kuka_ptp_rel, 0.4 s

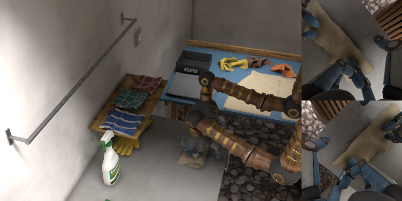R joints -23 -3 29 103 13 -106 -6, 497 -244 954, -7 21 -98, 100 5 -6, 112, tips 0 -97 179, -25 0 113, 2 34 180, 7 0 165. L joints -80 8 55 93 9 -92 29, 495 -93 941, -4 -28 -96, -100 -5 6, 109, tips 0 97 179, -26 0 113, 1 -32 179, 7 0 164. Torso joints 665. Base. Camera 279 1205 2206, 26 -76 -59, -95 -32 -1

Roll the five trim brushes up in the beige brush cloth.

R: PTP_REL {A1 0.16, A2 0.94, A3 0.14, A4 -0.94, A5 -0.51, A6 0.02, A7 -0.42}
R: GRIP(111.0)
R: SET_middle({middle_x -0.8, middle_y -0.9, middle_z -0.9})
L: PTP_REL {A1 1.35, A2 1.26, A3 0.11, A4 -1.04, A5 -0.92, A6 -0.08, A7 -1.47}
L: GRIP(118.1)
L: SET_middle({middle_x -3.4, middle_y -1.2, middle_z -0.3})
